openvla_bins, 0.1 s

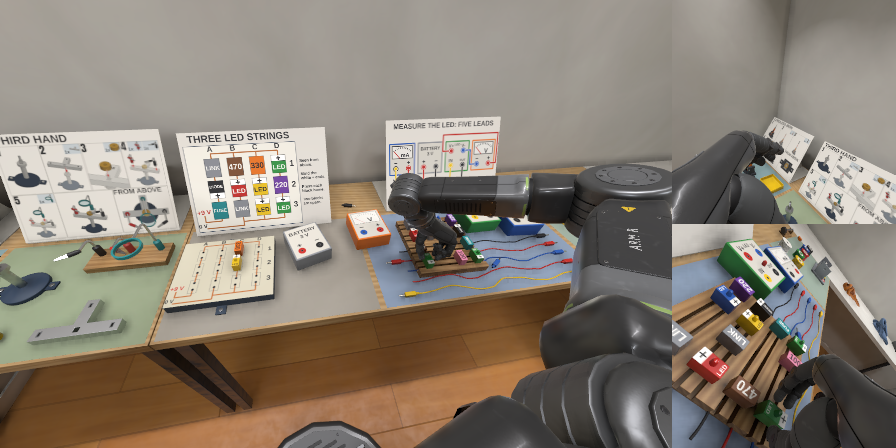R 252 83 657, -1 83 56, 99 -8 13, 25, tips 15 27 124, 24 67 125, 7 67 126, -10 40 66, -21 39 59. L -513 -11 167, -14 -11 98, 92 35 17, 96, tips 15 12 123, 21 -106 124, 4 -106 125, -13 -107 122, -28 -104 102. Base. Head -25 40. Camera 561, 3 -73 -69

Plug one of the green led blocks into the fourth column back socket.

128 130 129 128 128 128 57 128 131 128 128 126 128 128 126 128 128 128 128 128 128 128 128 128 128 128 128 128 255 128 128 128 128 128 128 128 128 128 128 128 128 128 128 128 128 128 128 128 128
